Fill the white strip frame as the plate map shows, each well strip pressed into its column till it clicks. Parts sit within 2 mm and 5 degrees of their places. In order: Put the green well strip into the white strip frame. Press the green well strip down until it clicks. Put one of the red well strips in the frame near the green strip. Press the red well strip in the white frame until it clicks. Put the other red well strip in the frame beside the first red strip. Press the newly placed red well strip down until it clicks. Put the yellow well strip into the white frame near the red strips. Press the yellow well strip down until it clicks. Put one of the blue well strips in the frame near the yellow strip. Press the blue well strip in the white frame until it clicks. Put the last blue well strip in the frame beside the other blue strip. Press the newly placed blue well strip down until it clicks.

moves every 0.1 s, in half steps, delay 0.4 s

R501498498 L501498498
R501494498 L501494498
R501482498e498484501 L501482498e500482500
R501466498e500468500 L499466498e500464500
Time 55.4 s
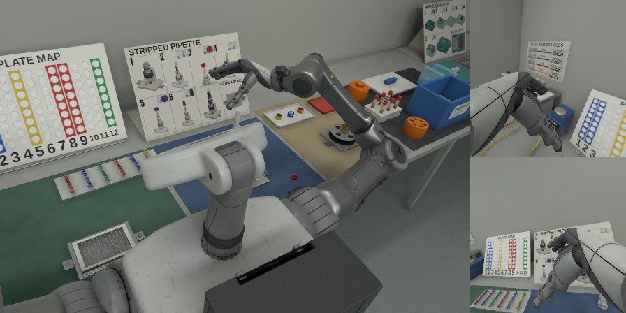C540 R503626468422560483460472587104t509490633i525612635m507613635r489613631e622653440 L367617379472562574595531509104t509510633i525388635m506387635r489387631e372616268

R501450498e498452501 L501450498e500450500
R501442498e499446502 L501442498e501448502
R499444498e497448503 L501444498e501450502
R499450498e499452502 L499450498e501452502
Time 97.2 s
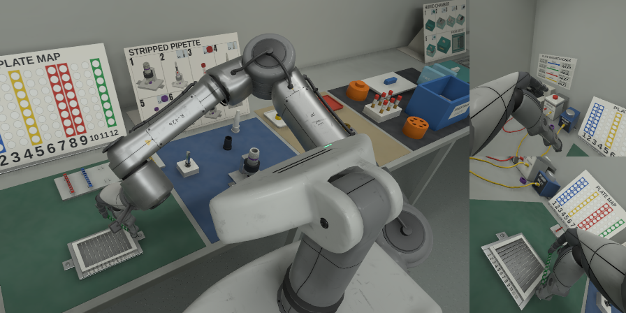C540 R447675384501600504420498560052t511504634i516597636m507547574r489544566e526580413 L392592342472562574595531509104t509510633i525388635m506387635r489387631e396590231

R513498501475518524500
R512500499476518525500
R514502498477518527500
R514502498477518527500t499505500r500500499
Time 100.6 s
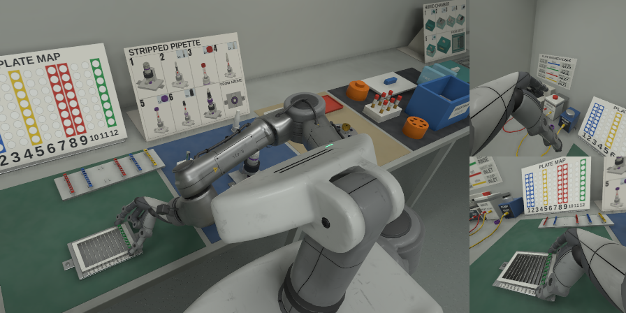C540 R451683382441572463450503586053t511503634i516597635m507547574r489544565e556620432 L392592342472562574595531509104t509510633i525388635m506387635r489387631e396591230

Rt500499500i500501500
hold
Rt500499500i500501500
Rt500499500i500502500
R504498499t499495500i500505500
Rt499493500i500507500m500500503r500499503
Rt499495500m500500505r500499504
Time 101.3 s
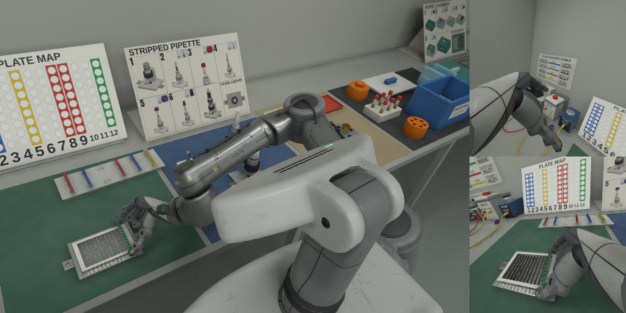C540 R451683382441572463450503586055t511502634i516598636m507547574r489544565e556620432 L392592342472562574595531509104t509510633i525388635m506387635r489387631e396591230

Rt500499500m500500505r500499505
hold
Rr500500502
R502490499499500498500m500500501
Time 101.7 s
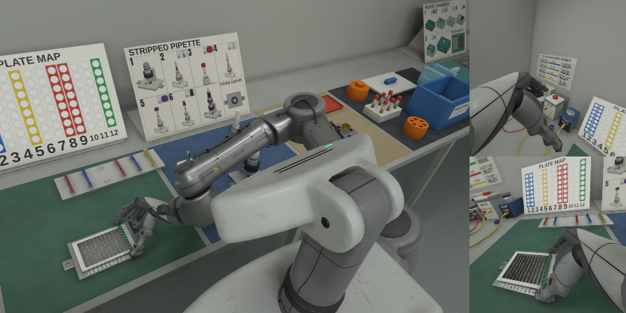C540 R451683382441572463450503586062t510497634i516603636m507547574r489544566e556620432 L392592342472562574595531509104t509510633i525388635m506387635r489387631e396591230

R500480500502500493500
R503474495504498486500
R506478486507498479500e459436489
R509482479507498475500e457434487
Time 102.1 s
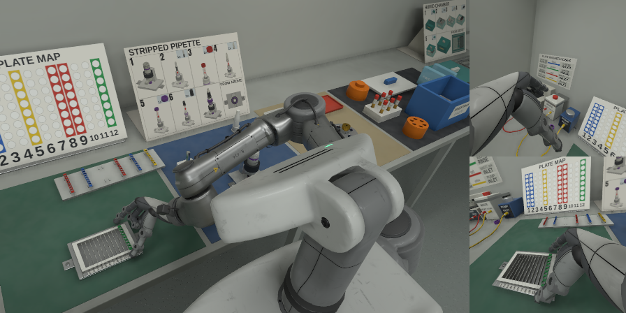C540 R451683382441572463450503586065t510496634i516606636m507547579r489543571e556620432 L392592342472562574595531509104t509510633i525388635m506387635r489387631e396591230

R510484478509498473500
R512488478507498473500
R513490473507498473500
R515494471507498473500
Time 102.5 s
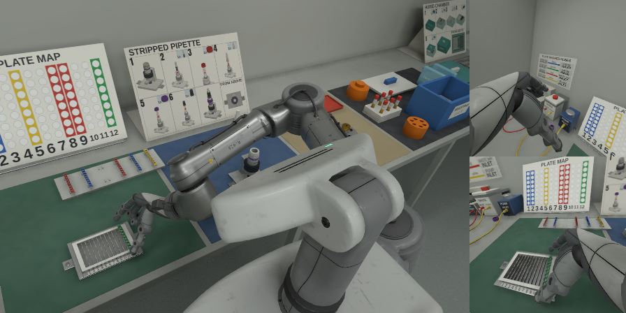C540 R452679381448578465450505586065t510496634i516606636m507547580r489543571e552612431 L392592342472562574595531509104t509510633i525388635m506387635r489387631e396591230

R514494469509498473500
R513496473507498475500
R512500476505498482500
R510504485503498489500
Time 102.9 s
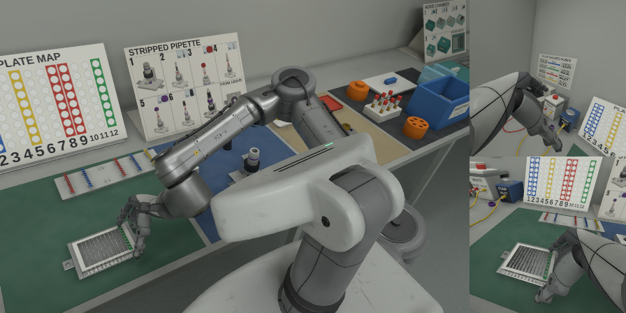C540 R454678377464588469450510586065t510496634i516606636m507547580r489543571e542601428 L392593342472562574595531509104t509510633i525388635m506387635r489387631e396590230

R507508494
R504510499
R502514499
R499514498500500500500
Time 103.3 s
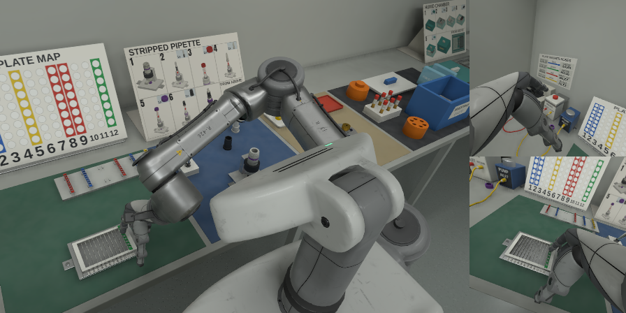C540 R457677371479594473451514586065t510496634i516606636m507547580r489543571e534595423 L391593342472562574595531509104t509510633i525388635m506387635r489387631e396590231

R501518498
R499518498
R500518500
Ri501500500
